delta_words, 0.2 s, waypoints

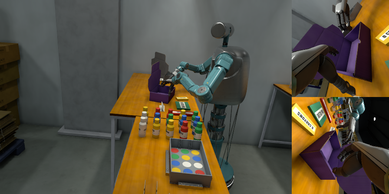R 243 541 1918, -61 80 0, -32 -24 -92, 34, tips 15 22 124, 21 71 125, 4 71 125. L 194 555 1695, -37 92 14, 35 27 -90, 96, tips 15 22 117, 21 -114 118, 4 -117 118. Base. Camera 658, 2 34 94, 100 -6 0

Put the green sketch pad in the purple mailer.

R right 0t500500500i500500500m500500500 L right 7 down 3 away 2 ccw 9 tipright 4t500503498i500496498m500497499 B500500500
